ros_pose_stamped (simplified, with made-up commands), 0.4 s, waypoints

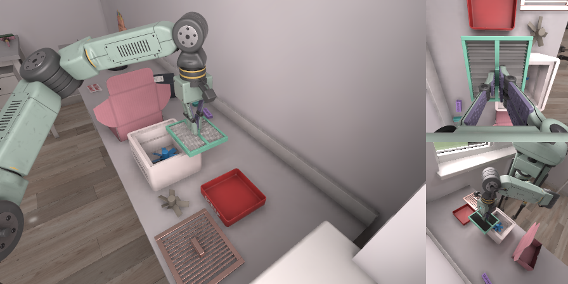R 719 -28 160, 1 0 -100, -99 17 -1, 7. Camera 391 -431 534, 54 54 -64, 72 -69 2
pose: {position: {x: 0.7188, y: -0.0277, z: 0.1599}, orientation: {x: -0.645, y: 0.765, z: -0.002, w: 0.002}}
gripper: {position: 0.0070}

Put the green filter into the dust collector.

pose: {position: {x: 0.6577, y: 0.0458, z: 0.1491}, orientation: {x: -0.645, y: 0.764, z: 0.002, w: -0.001}}
gripper: {position: 0.0000}
